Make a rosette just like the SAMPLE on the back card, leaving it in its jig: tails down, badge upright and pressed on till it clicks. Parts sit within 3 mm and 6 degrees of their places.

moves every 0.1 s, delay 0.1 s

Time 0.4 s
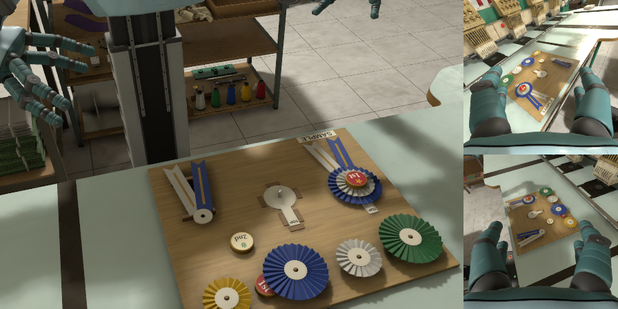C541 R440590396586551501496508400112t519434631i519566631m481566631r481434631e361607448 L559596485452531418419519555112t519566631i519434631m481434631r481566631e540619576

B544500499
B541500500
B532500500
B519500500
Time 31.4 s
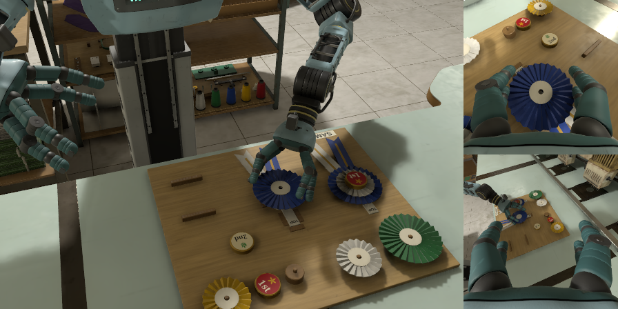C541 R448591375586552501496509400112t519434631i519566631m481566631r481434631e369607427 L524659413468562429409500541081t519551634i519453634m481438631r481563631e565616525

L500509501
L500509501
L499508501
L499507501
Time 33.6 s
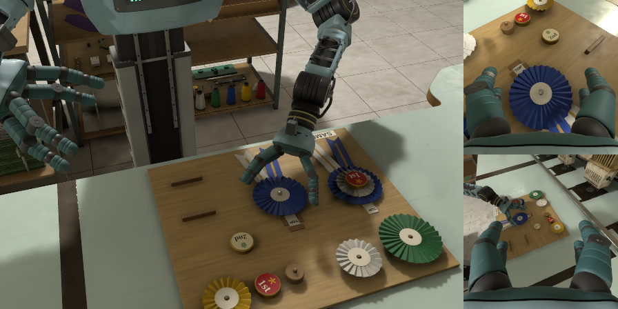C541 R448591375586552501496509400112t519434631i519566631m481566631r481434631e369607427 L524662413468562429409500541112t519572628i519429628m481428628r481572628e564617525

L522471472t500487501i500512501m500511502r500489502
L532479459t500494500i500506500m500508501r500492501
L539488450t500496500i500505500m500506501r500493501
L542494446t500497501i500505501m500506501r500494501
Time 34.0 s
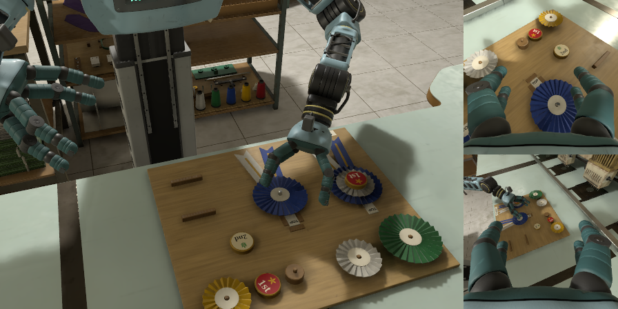C541 R448591375586552501496509400112t519434631i519566631m481566631r481434631e369607427 L532653403468563429409500541100t519558631i519441631m481441631r481559631e566615519

L543497446t500492501i500511502m500511502r500489502
L543498446t500498501i500504501m500503501r500497501
L540499450t500501499i500499499m500499499r500502499
L535499455t500504499
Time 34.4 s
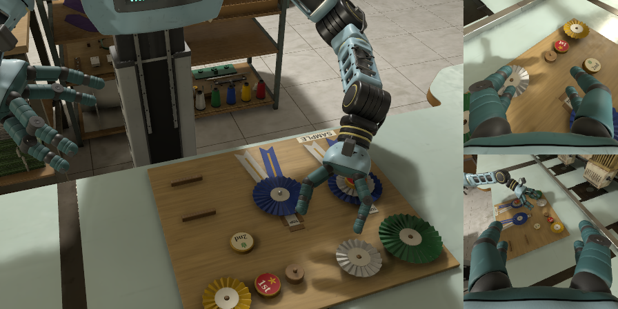C541 R448591375586552501496509400112t519434631i519566631m481566631r481434631e369607427 L546652385467562429409499541089t519553632i519448632m481448632r481552632e563615503

L526500467500499499500i500496499
L517500478t500501500
L510500489
L505500495
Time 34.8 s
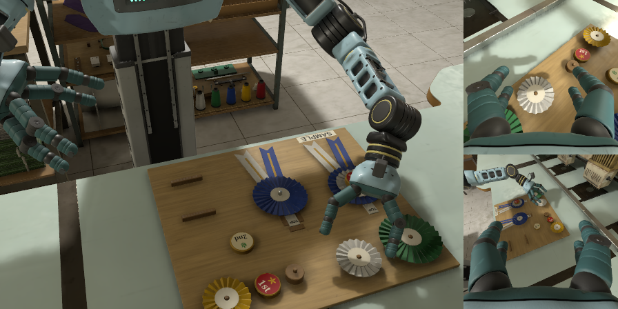C541 R448591374586552501496509400112t519434631i519566631m481566631r481434631e369607428 L554652374468562429409500541096t519556631i519444631m481444631r481556631e559613489

hold
hold
hold
hold
L500505501
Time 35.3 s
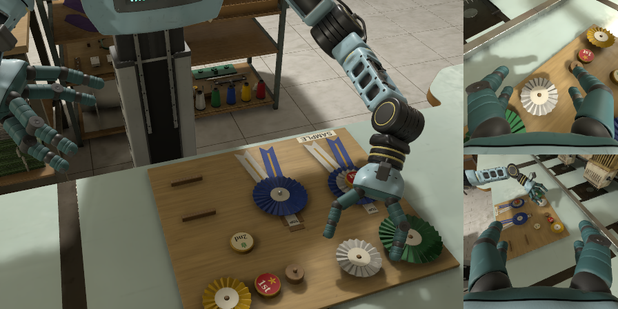C541 R448591375586552501496509400112t519434631i519566631m481566631r481434631e369607428 L555652373468563429409500541096t519556631i519444631m481444631r481556631e558612487

L501511501
L502518501
L503522501
L502520501
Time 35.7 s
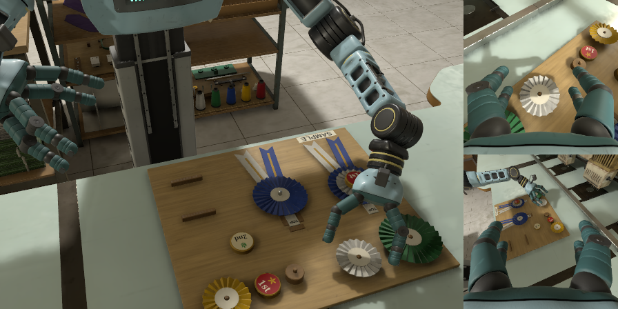C541 R448591375586552501496509400112t519434631i519566631m481566631r481434631e369607428 L556656372468563429409500541096t519556631i519444631m481444631r481556631e557613487

L501515501t500494500i500506500m500507500r500493500
L500508502t500488500i500512500m500513500r500487500
L500504502t500488500i500512500r500487500
Lt500499500i500503500m500503500r500496500
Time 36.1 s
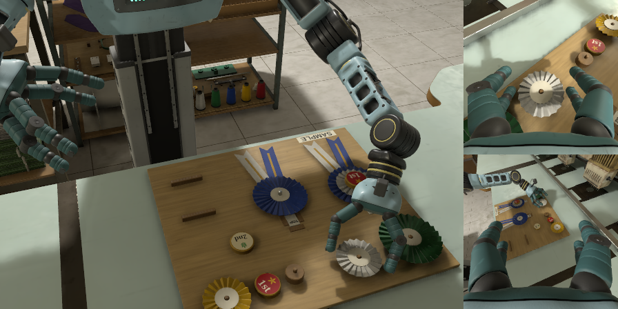C541 R448591375586552501496509400112t519434631i519566631m481566631r481434631e369607428 L556661372468563429409500541082t519549631i519450631m481452631r481549631e555614485

Lt500496500i500508500m500508500r500492500
Lt500493500i500512500m500513500r500487500
Lt500491500i500514500m500515500r500485500
hold
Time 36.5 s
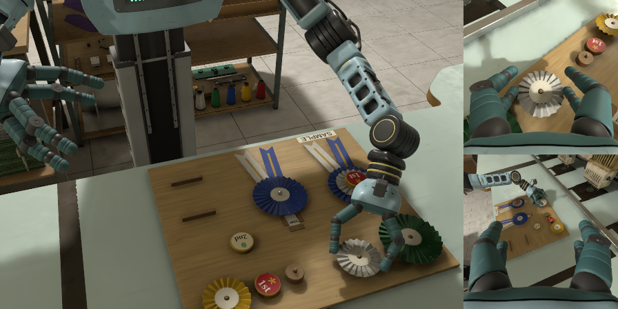C541 R448591375586552501496509400112t519434631i519566631m481566631r481434631e369607428 L556662373469563429409500540065t519542631i519460631m481455631r481546631e554614485

Lt500502500i500495500m500503500r500496500
Lm500504500
Lm500505500r500495500
Lr500494501
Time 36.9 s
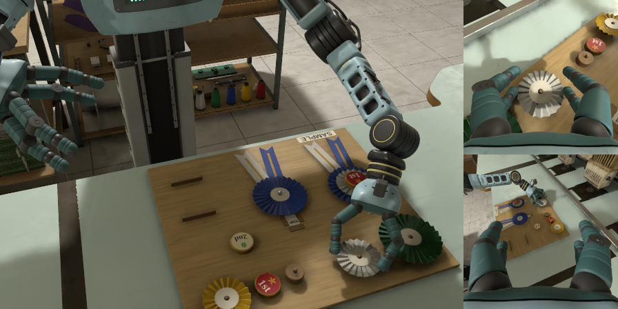C541 R448591375586552501496509400112t519434631i519566631m481566631r481434631e369607428 L556662372469563429409500540065t519541631i519460631m481454631r481546631e554614485

Li500499500m500507501r500493501
L500496501r500492501
L500491501m500508500r500491500
L496485506m500509500r500491500
L489482516m500510500r500490500e515499521
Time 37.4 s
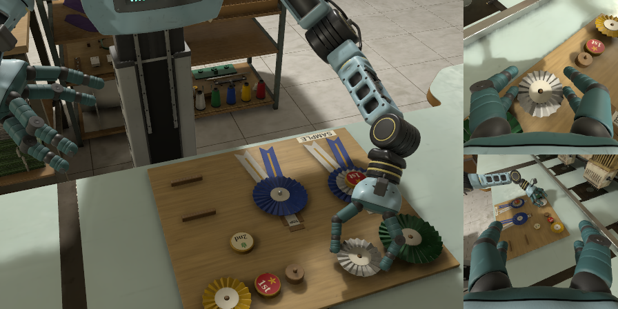C541 R448591375586552501496509400112t519434631i519566631m481566631r481434631e369607428 L556660372469563429409500540068t519542631i519458631m481454631r481545631e555614485

L478484529m500511500r500490500
L468490542r500489500
L460495551m500512500
L457498555m500513500r500488500
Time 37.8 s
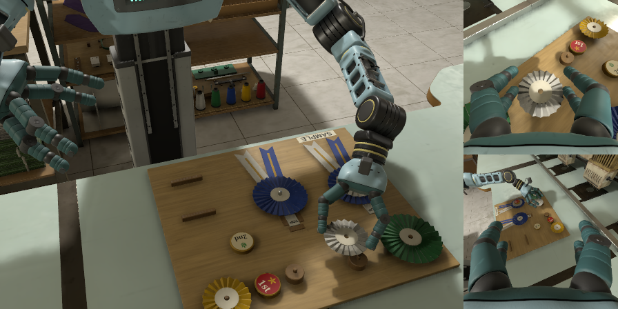C541 R448591375586552501496509400112t519434631i519566631m481566631r481434631e369607428 L549656382469563429408501540068t519542631i519458631m481454631r481545631e560615495

L455499557r500487500
L454499557m500514499r500487499
L456501555r500486499
L460502550m500515499r500485499
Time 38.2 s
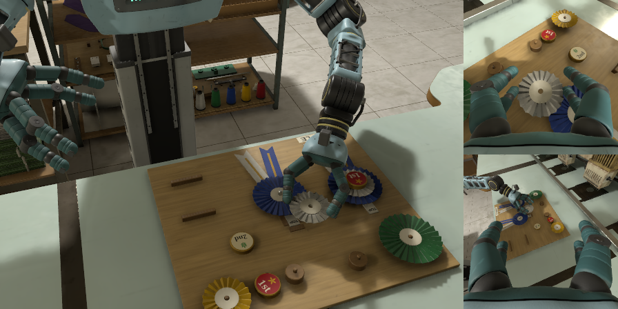C541 R448591375586552501496509400112t519434631i519566631m481566631r481434631e369607428 L535656400470563428408501540068t519542631i519458631m481455631r481545631e565616513

L468505541m500515499
L477507528m500516499r500484499
L487508516
L493506508m500517499r500483499
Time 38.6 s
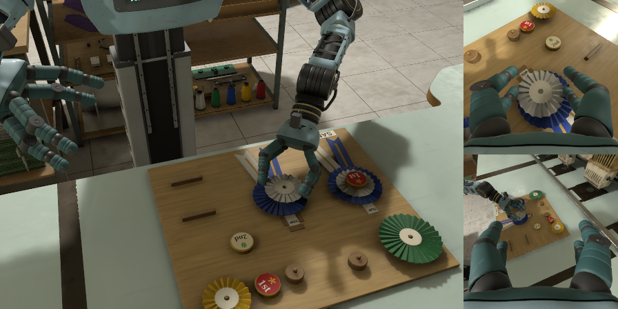C541 R448591375586552501496509400112t519434631i519566631m481566631r481434631e369607427 L525657412469563428408500540068t519542631i519458631m481455631r481545631e565615524

L497503504r500482499
Lm500518499
Lm500519499r500481499
hold
Lm500520499r500480499
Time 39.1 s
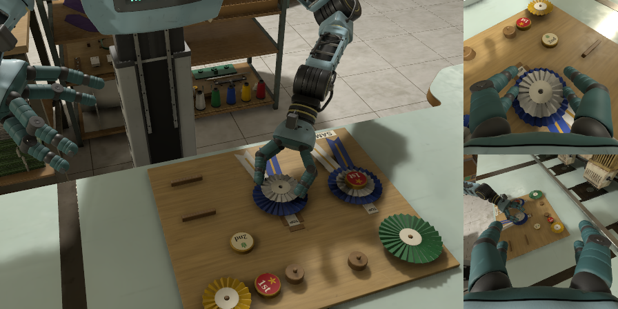C541 R448591375586552501496509400112t519434631i519566631m481566631r481434631e369607427 L524659413469563429409500540068t519542631i519458631m481455631r481545631e565616525

hold
Lm500521499r500479499
Lr500478499
Lm500522499r500478498
Lr500477498
Lm500523498
Lr500476498
L500500501m500524498
Lr500475498
L500501501m500525498
L500502501r500474497
L500503501m500526497
L500505501r500473497
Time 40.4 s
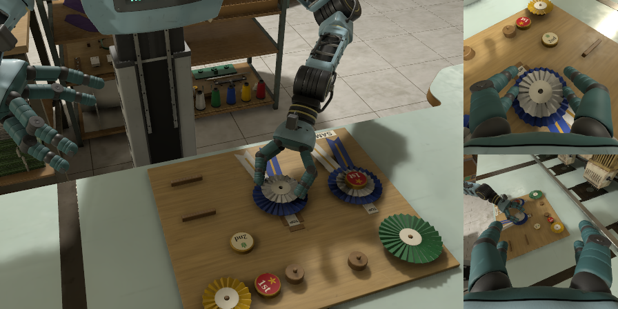C541 R448591375586552501496509400112t519434631i519566631m481566631r481434631e369607427 L524659413469563429409500540068t519542631i519458631m481455631r481545631e565616525

L500507501m500527497
L500506501r500472497
L500504501m500528497
Lr500471496
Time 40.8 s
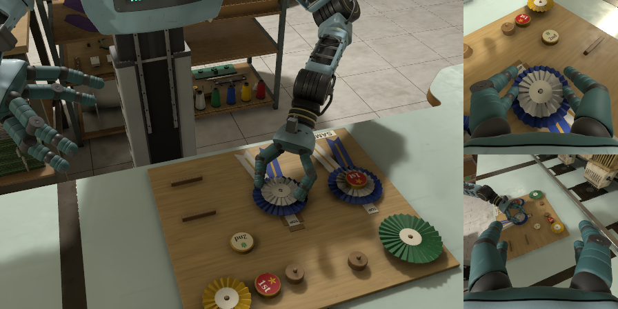C541 R448591375586552501496509400112t519434631i519566631m481566631r481434631e369607427 L524661413469563429409500541068t519542631i519458631m481455631r481545631e564617525

Lm500529496
hold
Lm500530496r500470496
hold
Lm500531496r500469496
Lm500531495r500469495
Lm500532495r500468495
Lt500509500i500490500m500523499r500477499
Lt500521500i500479500m500510505r500490505
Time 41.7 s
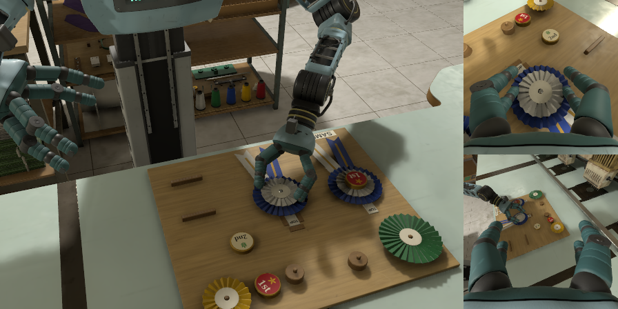C541 R448591375586552501496509400112t519434631i519566631m481566631r481434631e369607427 L524662413469563429409500540068t519542631i519458631m481455631r481545631e564617525

L500499501t500521500i500477500m500503507r500497507
L500498501t500516499m500499506r500501506
Lm500496503r500504503
Lm500492500r500507500
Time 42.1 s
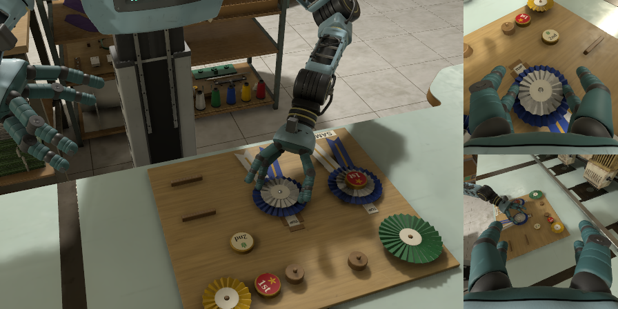C541 R448591375586552501496509400112t519434631i519566631m481566631r481434631e369607427 L524661414469563429409500540111t519564631i519437632m481454636r481547636e564616525

L499500500m500489498r500510498
Lm500488497r500512497
Lm500487496r500513496
Lm500490496r500511496
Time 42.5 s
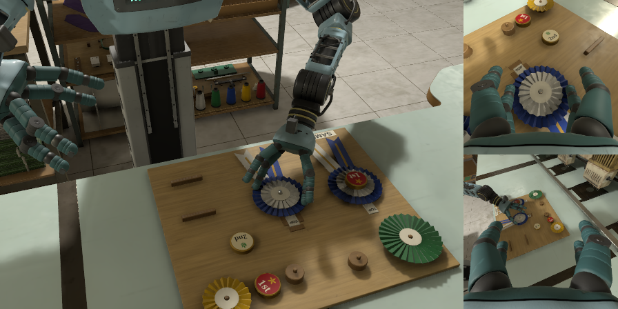C541 R448591374586552501496509400112t519434631i519566631m481566631r481434631e369607427 L524661413469563429409500540112t519566631i519434631m481444636r481555636e564617525

Lm500493496r500507496
L500495501
L500490501t500498501i500502500m500501499r500500499
L494481495t500487500i500512500m500511499r500489499
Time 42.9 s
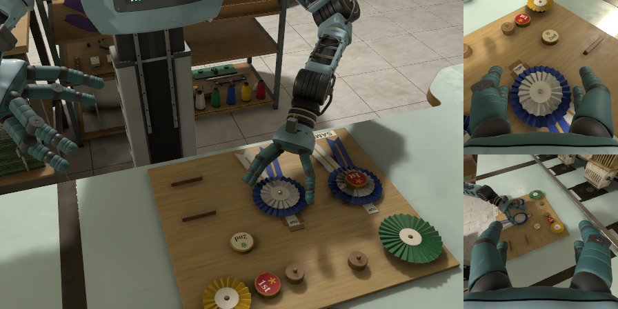C541 R448591375586552501496509400112t519434631i519566631m481566631r481434631e369607427 L524661413469563429409500540112t519566631i519434631m481435632r481565632e564617525

L486475486501500499500e498504481
L473476474503501499500t500489499i500511499m500511499r500489499
L462483463504501498500t500489499i500510499m500511499r500489499
L454491456505502498500t500488500i500511500m500512500r500488500
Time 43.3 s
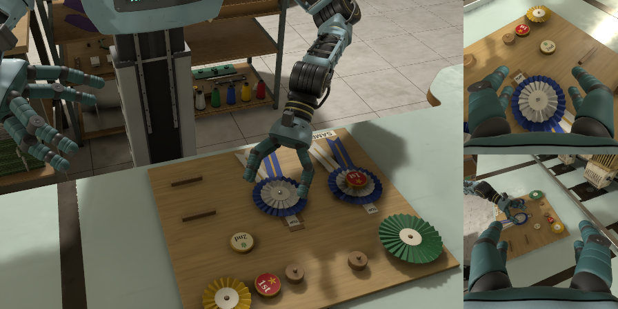C541 R448591375586552501496509400112t519434631i519566631m481566631r481434631e369607427 L520654409469564430409500541092t519554631i519445631m481445631r481555631e564618520

L450495453505502497500t500487500i500512500m500512500r500488500
L449498452505502497500t500494500i500512500m500511500r500489500
L449499452505502497500t500495500i500505500m500505500r500495500
L452502455505502497500i500505500m500505500r500495500
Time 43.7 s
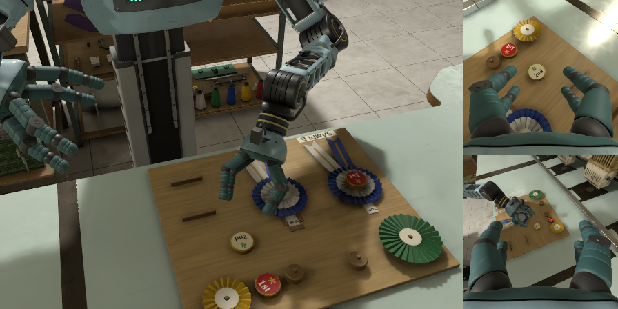C541 R448591374586552501496509400112t519434631i519566631m481566631r481434631e369607427 L505653394469569434410500543067t519540631i519457631m481458631r481542631e553624500

L456504459505502497500t500496500i500503500m500504500r500496500e461491447
L465505468504502498500t500499500i500501500m500501500r500499500
L475505477i500502500m500501500r500499500
L486503487i500501500
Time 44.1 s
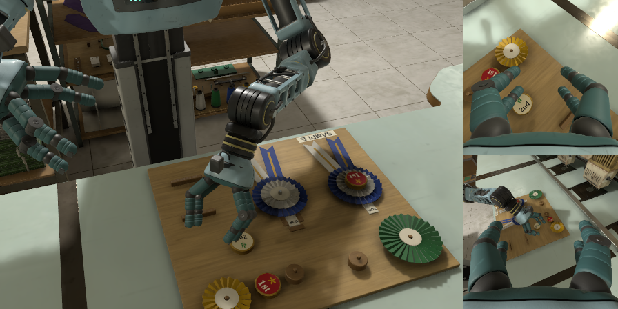C541 R448591374586552501496509400112t519434631i519566631m481566631r481434631e369607428 L490654380470574439411500545060t519537631i519462631m481462631r481538631e540623482

L494502495
L499501500500500500500
L500500501
hold
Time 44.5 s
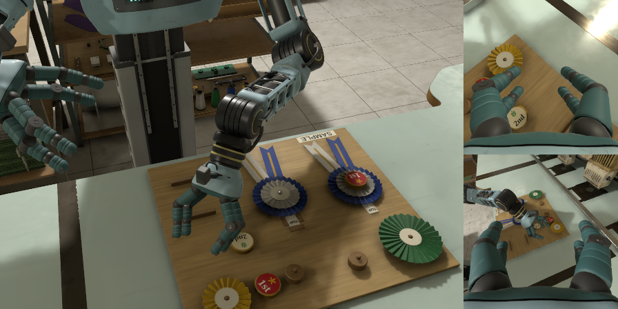C541 R448591375586552501496509400112t519434631i519566631m481566631r481434631e369607428 L487655376470574440411500545059t519538631i519462631m481462631r481538631e536622478

hold
B502501500
B509507500
B520517500
B532526500
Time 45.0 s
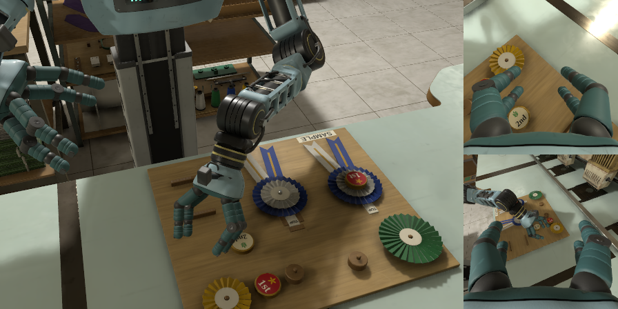C541 R449591374586551501496508400112t519434631i519566631m481566631r481434631e371607427 L488655375470574440411501545059t519538631i519462631m481462631r481538631e537622477

B539532500
B541533500
B537530500
B528523500
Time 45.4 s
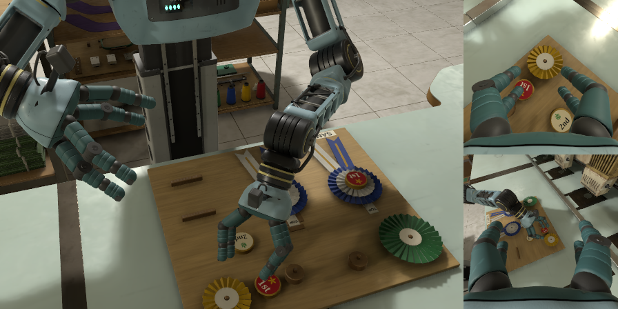C541 R470591361585552501496509400112t519434631i519566631m481566631r481434631e388607416 L509656363469574441411499545059t519538631i519462631m481462631r481538631e555622467

B516513500
hold
hold
hold
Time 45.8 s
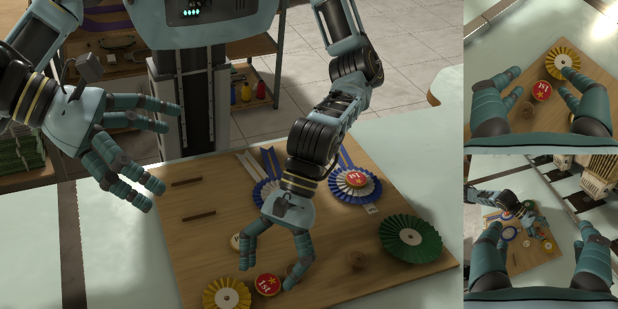C541 R476591359586552501496509400112t519434631i519566631m481566631r481434631e397607412 L515655360469574440411500545059t519538631i519462631m481462631r481538631e564622462

hold
hold
hold
hold
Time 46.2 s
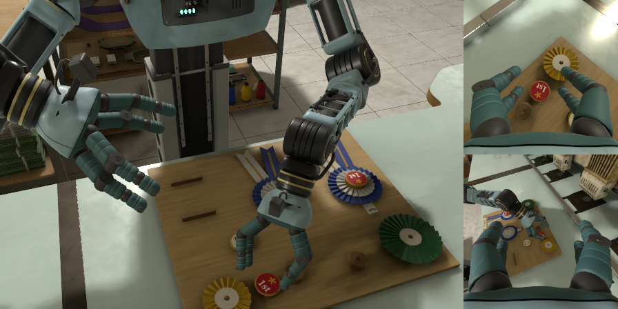C541 R475591358586552501496509400112t519434631i519566631m481566631r481434631e397607412 L514655360470574440411500545059t519538631i519462631m481462631r481538631e564622462

hold
hold
hold
hold
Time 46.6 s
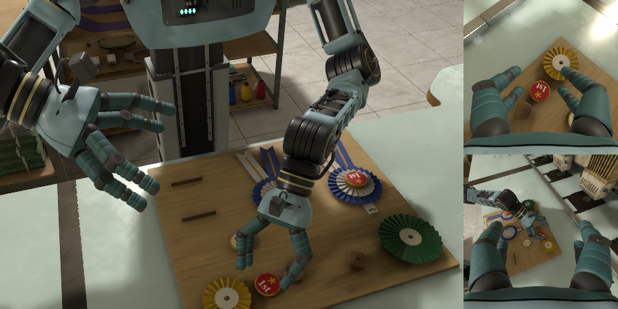C541 R475591359586552501496509400112t519434631i519566631m481566631r481434631e397607412 L514655360470574440411500545059t519538631i519462631m481462631r481538631e564622462

hold
hold
L500505501
L501512501
L501519501
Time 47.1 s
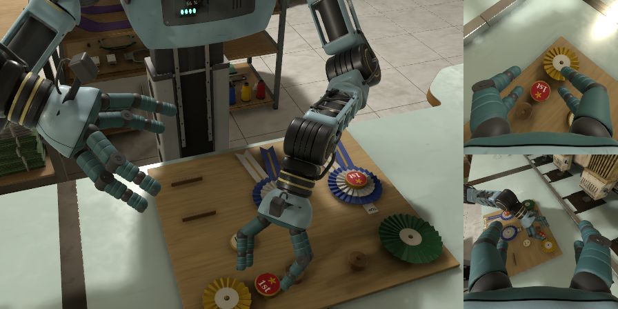C541 R475591358586552501496509400112t519434631i519566631m481566631r481434631e397607412 L514656360470574440411500545059t519538631i519462631m481462631r481538631e564622462

L501522501
L501520501
L501515502t500494500i500506500m500506500r500494500
L501509502t500488500i500512500m500512500r500488500
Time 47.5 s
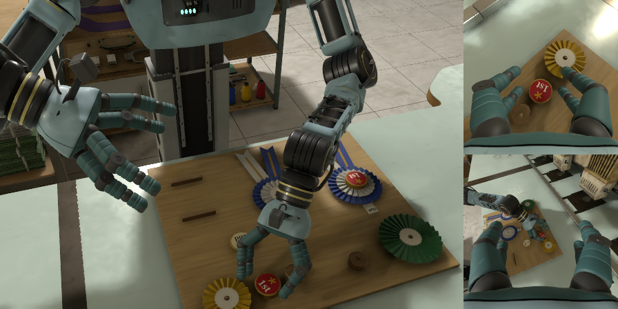C541 R475591358586552501496509400112t519434631i519566631m481566631r481434631e397607412 L514662360470574440411500545059t519538631i519462631m481462631r481538631e562623463

Lt500488500i500512500m500512500r500488500
Lt500497499i500505499m500505499r500495499
Lt500495499i500509498m500509498r500490498
Lt500494499i500511497m500513497r500486497
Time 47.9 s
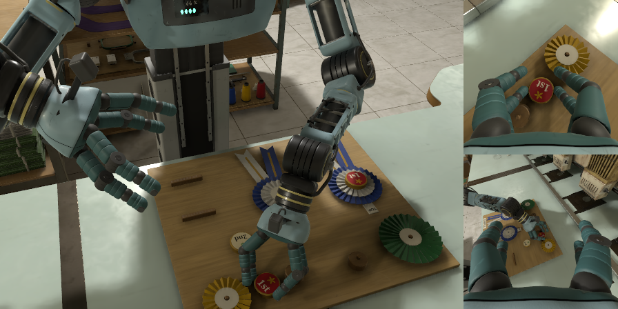C541 R475591359586552501496509400112t519434631i519566631m481566631r481434631e397607412 L514664360470574440411500545038t519527631i519473631m481471631r481530631e562624464

Lt500493499
Lt500494499i500509498m500514497r500484497
Li500505499
Lt500504501i500492502m500502500r500495500
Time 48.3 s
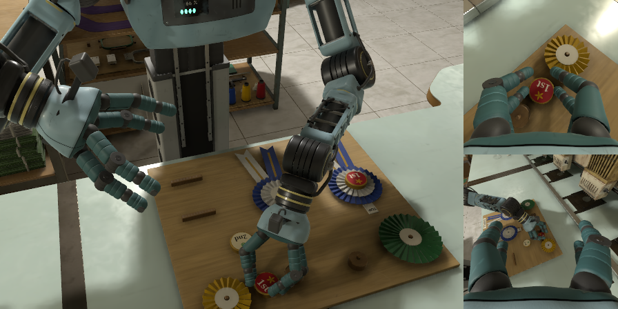C541 R475591358586552501496509400112t519434631i519566631m481566631r481434631e397607412 L514664360469574440411500545022t519521629i519483629m481473631r481530631e562624464

Lt500505502i500491503m500502501r500494500
Lm500503501r500493500
Lt500502501m500505500r500492500
Lr500491499
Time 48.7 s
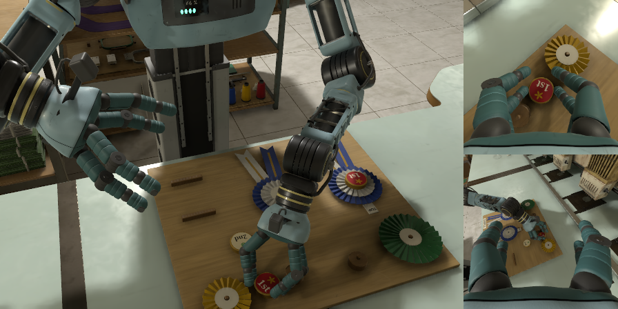C541 R475591359586552501496509400112t519434631i519566631m481566631r481434631e397607412 L514664360470574440411500545032t519524631i519476631m481472632r481530632e562624464

L500495500m500506499r500490499
L501489501m500507499r500489498
L501480502500501500500r500489498
L501475506500502500500m500509499r500489498
L501477512500508500500m500509498r500489498
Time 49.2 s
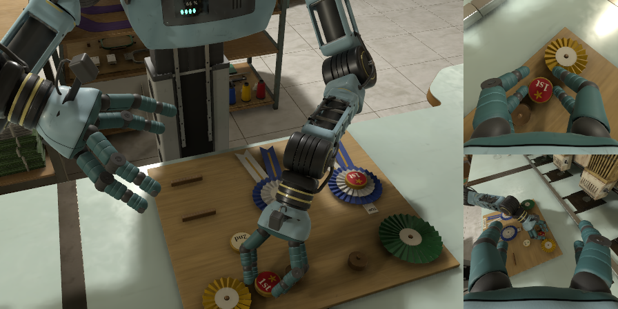C541 R475591358586552501496509400112t519434631i519566631m481566631r481434631e397607411 L515662360470574441411500545033t519525631i519476631m481471632r481528632e562623463

L502483518499514500500m500510498r500488497
L504491524500519500500m500511497
L505495527500522500500m500512497r500488497
L505498528500524500500m500513497r500488497
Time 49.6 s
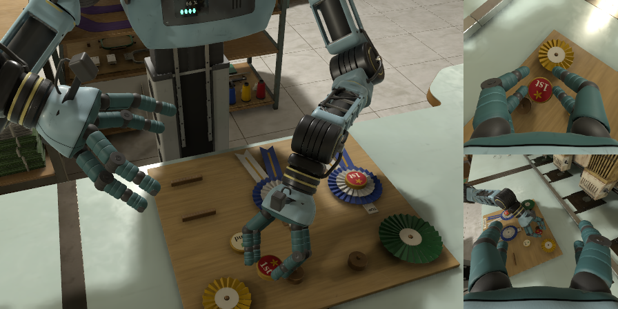C541 R475591358586552501496509400112t519434631i519566631m481566631r481434631e397607412 L515656365463574444417500556033t519525631i519475631m481471632r481527632e567622465

L504499527500524500500m500514497r500487497e520493507
L504499526500525501500
L504499525500525501500m500515496r500486496
L504500524500525501500m500516496
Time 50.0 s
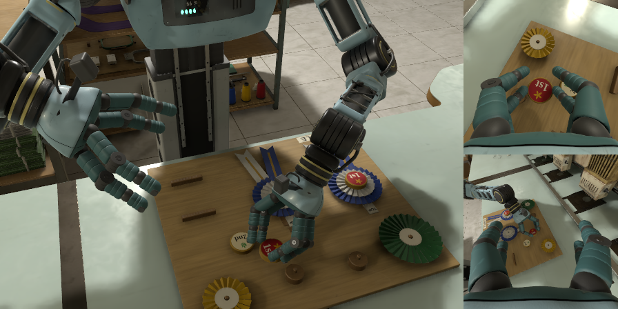C541 R475591358586552501496509400112t519434631i519566631m481566631r481434631e397607412 L516655374450574456435501576033t519525631i519475631m481471632r481527632e574621468

L503500523500524500500
L503500522501524500500m500517496r500485496
L503499522501524500500r500485495
L504499522500525500500m500518495r500484495
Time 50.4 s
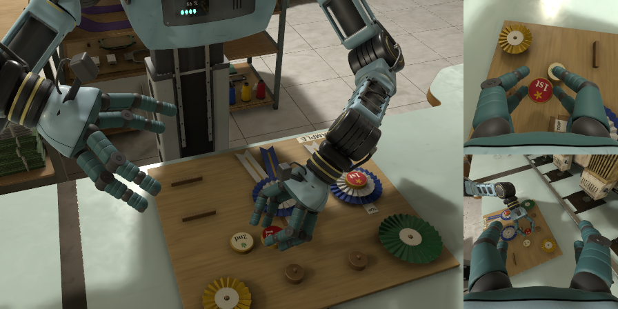C541 R475591358586552501496509400112t519434631i519566631m481566631r481434631e397607411 L517655381439574471458501591033t519525631i519475631m481472632r481528632e577619469

L504499522500525500500
L504500522500524500500m500519495r500483495
L503500521501524500500
L503500521501524500500m500520495r500482495
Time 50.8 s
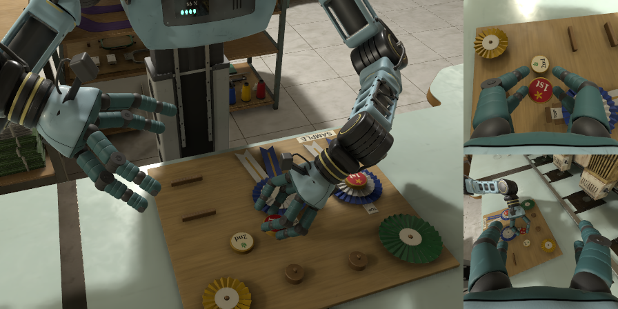C541 R475591358586552501496509400112t519434631i519566631m481566631r481434631e397607411 L518655389434574489484501599033t519525631i519475631m481472631r481528631e578617468

L504499522501524500500m500520494
L504499522500524500500m500521494r500481494
L504499522500524500500r500480494
L504500524500524500500m500521494
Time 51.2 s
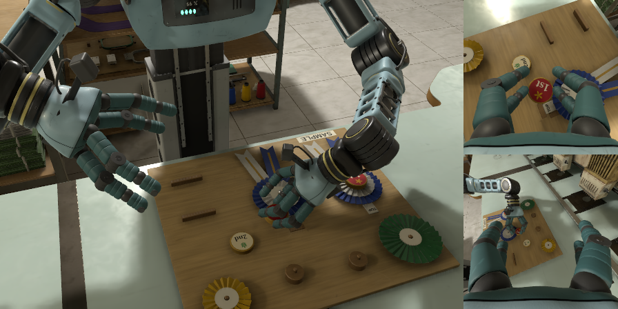C541 R475591358586552501496509400112t519434631i519566631m481566631r481434631e397607411 L519655396434574508512500599033t519525631i519475631m481472631r481528631e577616466

L505500526501524500500m500522494r500479494
L506500528500524500500m500522493
L506500530500524500500m500523493
L506501530500524500500r500478494
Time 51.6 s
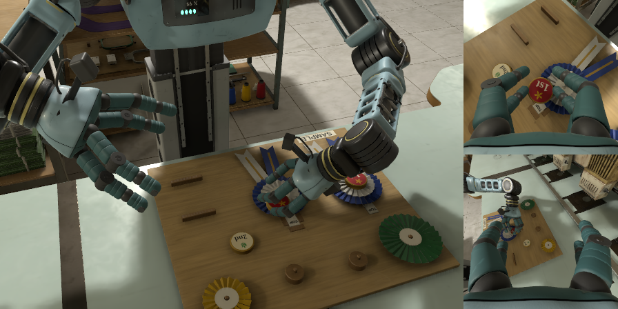C541 R475591358586552501496509400112t519434631i519566631m481566631r481434631e397607411 L520655404438574525538500593033t519525631i519475631m481472631r481528631e577615464

L505502528501524500500m500524493r500477493
L504503523501521500500
L503504517501518500500m500524492
L502504512500514500500m500525492r500476493
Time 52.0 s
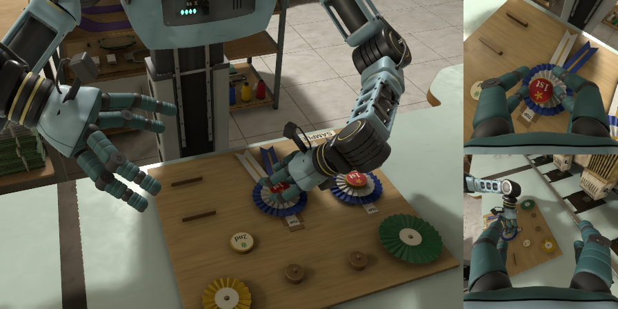C541 R475591359586552501496509400112t519434631i519566631m481566631r481434631e397607411 L522656414447574541561500579033t519525631i519475631m481473631r481528631e577614464

L502503508500510499500
L501502505r500475492
L501501503500503500500m500526492
Lm500526491r500474492
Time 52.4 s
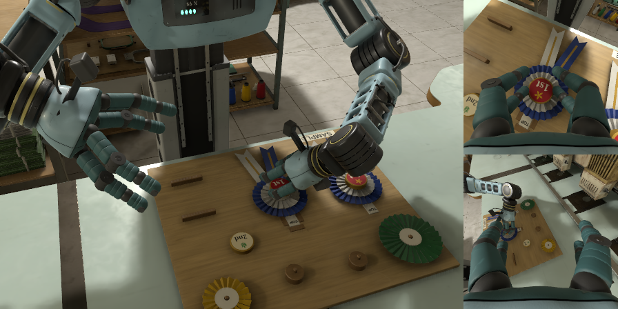C541 R475591358586552501496509400112t519434631i519566631m481566631r481434631e397607411 L523657417453574547571500571033t519525631i519475631m481473631r481528631e576614462

hold
Lm500527491r500473491
hold
Lr500472491
Lm500528490
Lr500471490
hold
Lm500529490r500470490
hold
Lm500529489r500469489
Lm500530489
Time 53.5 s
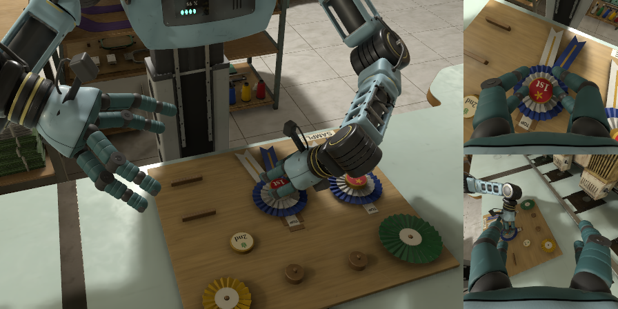C541 R475591358586552501496509400112t519434631i519566631m481566631r481434631e397607411 L523658417453574548572500570033t519525631i519475631m481473631r481528632e576614462

L500499501500502500500e500495496
L500499501500505500500r500468489e499492492
L501500501500507500500m500531488r500468488e498491491
L501501501
Lr500467487e500494495
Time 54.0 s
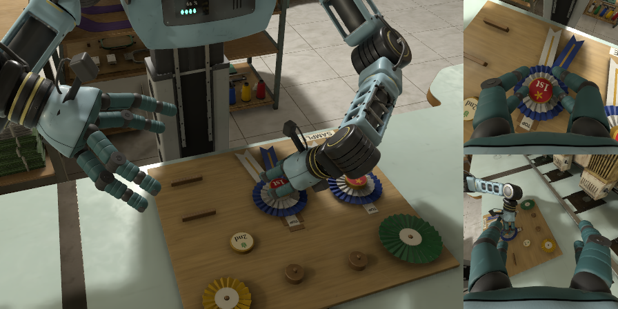C541 R475591358586552501496509400112t519434631i519566631m481566631r481434631e397607412 L523658417455574550574500567033t519525631i519475631m481473631r481527632e576612461

L500502502m500532488
L501503501
L501505501m500533487r500466486
L500506501
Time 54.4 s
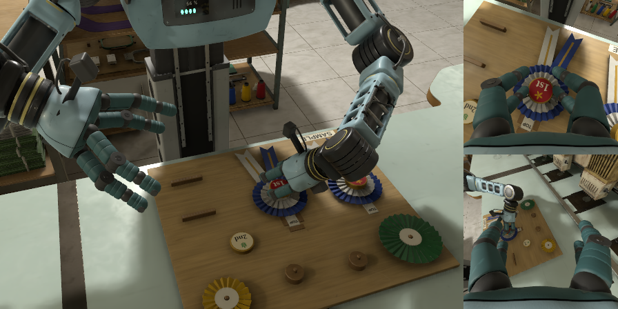C541 R475591358586552501496509400112t519434631i519566631m481566631r481434631e397607412 L523658417456574551576500565033t519525631i519475631m481473631r481527632e576611460

hold
L500502502r500465486
Lm500534486r500465485
hold
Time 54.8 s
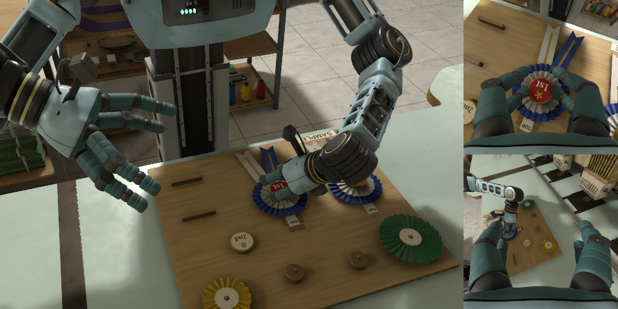C541 R475591358586552501496509400112t519434631i519566631m481566631r481434631e397607412 L523660417456574551576500565033t519525631i519475631m481473631r481527632e575611460

Lr500464485
Lm500535486r500464484
Lm500535485
Lt500505500i500495500m500531487r500467486
Lt500517500i500483500m500520493r500479492
Lt500522500i500478500m500512496r500487495
Lm500508497r500490496
